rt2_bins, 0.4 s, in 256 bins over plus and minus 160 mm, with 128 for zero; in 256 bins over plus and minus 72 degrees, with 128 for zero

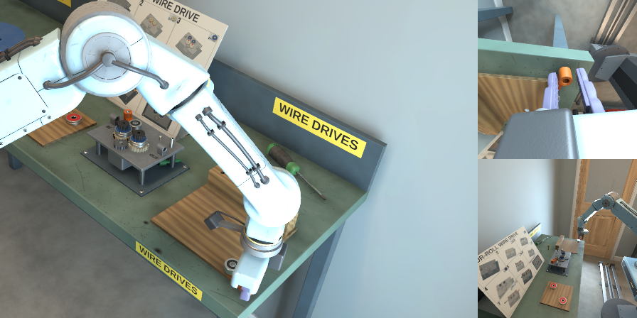R 536 -342 22, -1 1 -100, -94 -34 0, 27. Base. Camera -2 -619 707, 68 44 -59, 62 -77 14

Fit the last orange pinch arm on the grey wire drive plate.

0 127 128 126 128 128 128 159 128 128 128
